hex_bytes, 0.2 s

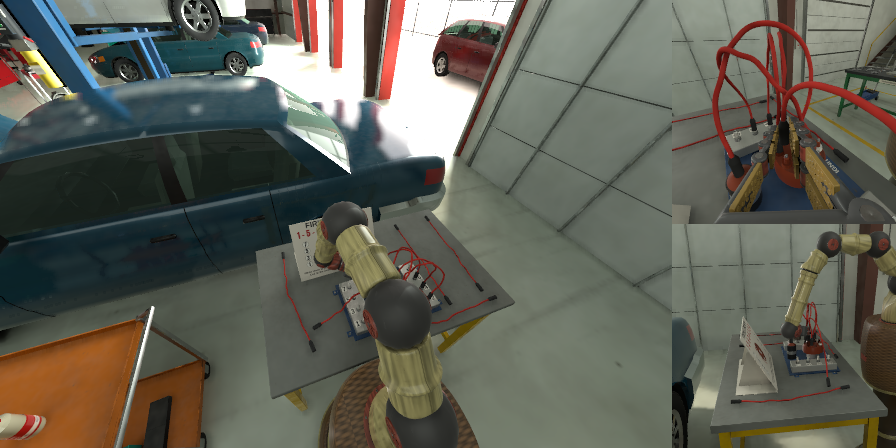R 212 838 504, 94 30 -15, -16 1 -99, 17. Base. Camera 1010, 0 72 70, 100 0 0

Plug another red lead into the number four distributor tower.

86980D7F9800800800FF0800800800
